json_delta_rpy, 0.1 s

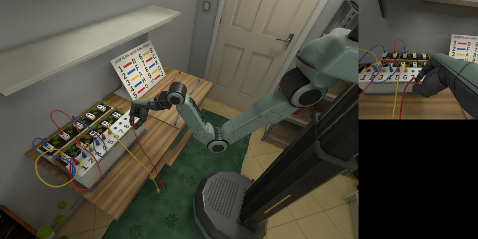R 637 276 1017, 16 46 -87, 94 -34 0, 1, tips 19 41 149, 22 69 150, 8 54 76, -13 52 67. Base. Camera 254 674 1613, 27 -64 -72, -88 -47 9

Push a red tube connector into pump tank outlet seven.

{"arm": {"position": {"x": 3.1, "y": 0.6, "z": -1.7}, "grip": 0.00}}
